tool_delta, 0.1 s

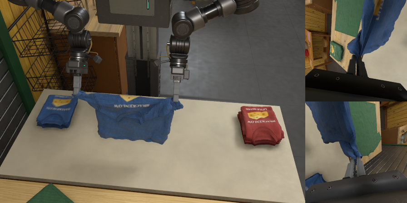R -303 803 897, -7 77 -63, -8 -63 -77, 5. L 86 803 855, -6 77 -63, 9 63 77, 5. Base. Camera 1205, 0 69 72, 100 0 0

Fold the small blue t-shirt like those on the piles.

R501489525500501500501 L500510525500501501495 B500500500
